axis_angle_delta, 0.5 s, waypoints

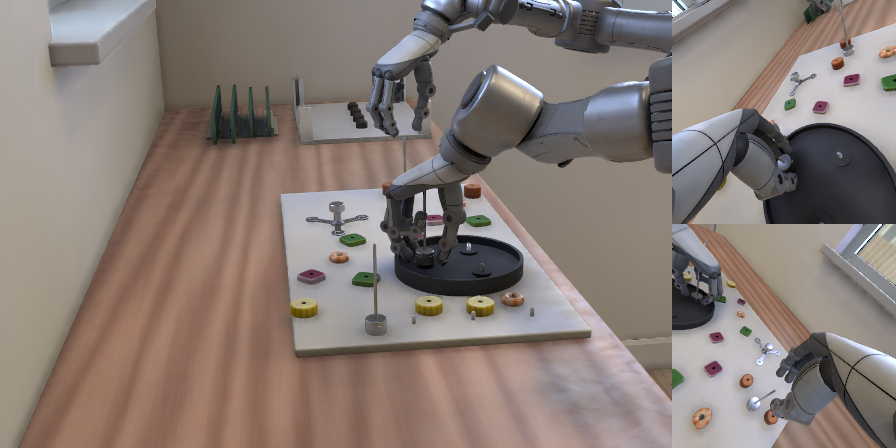R 608 -359 141, -1 0 -100, 92 39 -1, 32, tips 15 27 134, 26 75 135, 7 75 135, -11 44 72. L 628 -39 44, -2 1 -100, -79 62 2, 28, tips 15 -29 134, 26 -72 135, 6 -73 135, -11 -43 71. Base. Camera 824 1086 473, -7 -94 -32, -100 8 -3

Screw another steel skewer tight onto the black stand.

right position: 0.0 -0.2 0.0; rotation: -0.29 -0.89 -0.34 0.1; gripper: 3.2; thumb: 0.0 0.0 0.0; index: 0.0 0.0 -0.1; middle: 0.0 0.0 0.0; ring: 0.0 0.0 0.0
left position: 0.1 -0.1 0.1; rotation: 0.00 -0.01 1.00 57.4; gripper: 2.2; thumb: 0.1 -0.3 0.1; index: 0.0 0.5 0.0; middle: 0.0 0.5 0.0; ring: 0.0 0.0 0.0
base: 0.0 0.0 0.0
